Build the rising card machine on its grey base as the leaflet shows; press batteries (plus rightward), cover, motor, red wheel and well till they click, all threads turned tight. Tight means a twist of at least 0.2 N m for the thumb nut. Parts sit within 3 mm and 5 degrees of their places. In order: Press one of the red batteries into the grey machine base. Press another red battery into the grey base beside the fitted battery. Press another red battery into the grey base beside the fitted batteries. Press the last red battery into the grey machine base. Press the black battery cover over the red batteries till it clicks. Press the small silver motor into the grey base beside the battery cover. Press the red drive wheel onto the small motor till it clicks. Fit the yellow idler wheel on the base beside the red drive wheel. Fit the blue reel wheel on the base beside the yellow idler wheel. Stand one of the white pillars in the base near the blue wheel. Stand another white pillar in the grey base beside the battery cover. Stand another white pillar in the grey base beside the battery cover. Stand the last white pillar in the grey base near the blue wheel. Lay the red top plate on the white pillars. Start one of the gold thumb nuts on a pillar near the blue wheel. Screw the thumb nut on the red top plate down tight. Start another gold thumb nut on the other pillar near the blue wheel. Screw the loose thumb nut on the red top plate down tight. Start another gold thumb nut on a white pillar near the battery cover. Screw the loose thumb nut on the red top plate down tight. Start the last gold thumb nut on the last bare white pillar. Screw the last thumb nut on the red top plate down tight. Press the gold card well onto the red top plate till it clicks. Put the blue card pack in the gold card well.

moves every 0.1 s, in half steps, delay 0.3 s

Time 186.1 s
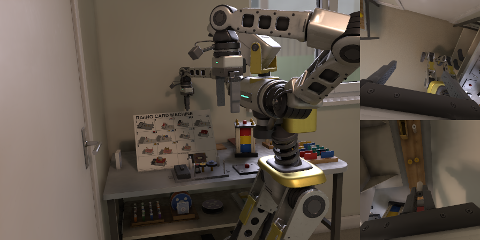C511 R507572704500600500473500596015e557520655 L529532445500600500486500599110e586495410

B481500499
hold
hold
hold
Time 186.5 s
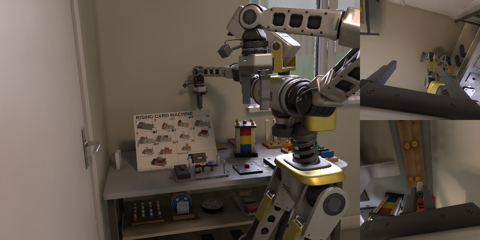C511 R524572707500600500474500596015e576520657 L545532448500600500486500599110e604495412

hold
hold
hold
hold
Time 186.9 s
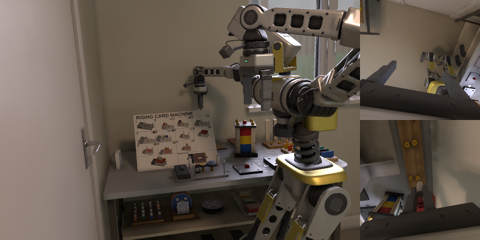C511 R524572707500600500474500596015e577520658 L545533447500600500486500599110e606495412

R511496481501500502500
R525492460500500503500
R544492436499496506500
R555496414498492507500
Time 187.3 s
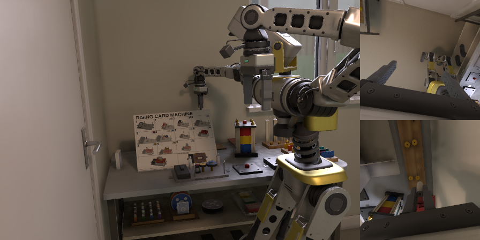C511 R525572706500600500474500596015e577520658 L545532448500600500486500599110e606495412

R561500399497490505500
R559500393497490505500
R556500390497490505500
R551500387495488504500e581484452
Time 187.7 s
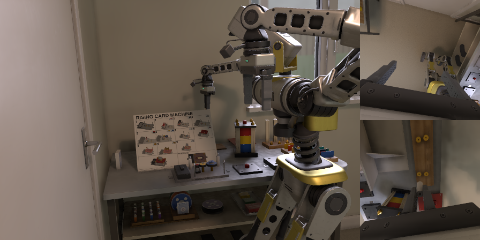C511 R535571691496600500470499595015e595509653 L545532448500600500486500599110e606495412

R543498383496488498500e565496460
R534498382494488492500e551524481
R520500380493486488500e529554508
R505500379493486485500e497544522
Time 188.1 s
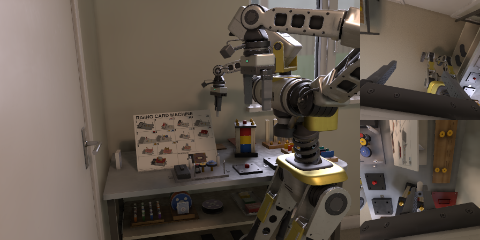C511 R547571666493600498462499593015e615503643 L545533447500600500486500599110e606495412

R488498380496486485500e465514530
R473498381499486488500
R456498385501486494500
R442498390500486500500
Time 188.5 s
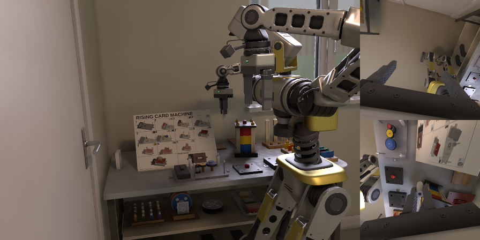C511 R550571639502600493454507588015e622510642 L545532448500600500486500599110e606495412

R436500402500488503500
R436500415501490504500
R437500425499492506500
R438500434498492507500
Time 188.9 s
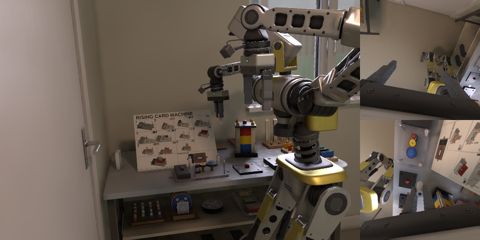C511 R541571615506600495445508583015e603511652 L545533447500600500486500599110e606495412

R440500440497494505500
R438508440497494505500e362626466
R427526433498492507500e379590452
R426548431501488507500e404550448
